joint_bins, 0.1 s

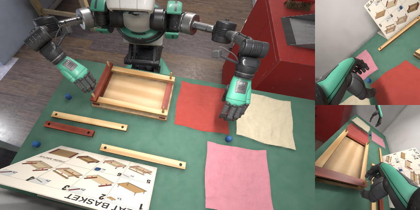R joints 131 44 -75 80 114 -84 -25, 625 -139 935, -2 -1 -100, 38 92 -1, 37, tips 15 21 124, 21 73 125, 4 72 125, -13 73 122, -28 75 109. L joints 140 55 -83 59 90 -83 -3, 697 421 961, 0 0 -100, -99 14 0, 59, tips 15 -10 124, 21 -84 126, 4 -84 125, -13 -85 122, -28 -87 109. Torso joints 41. Base. Camera 1012 198 1511, -48 -4 -88, -10 99 1

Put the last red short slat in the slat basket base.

129 129 126 128 121 132 138 97 128 128 128 128 128 128 128 128 128 128 128 128 128 128 128 128 128 128 128 128 128 128 159 128 128 128 128 128 128 128 128 128 128 128 128 128 128 128 128 128 128 128
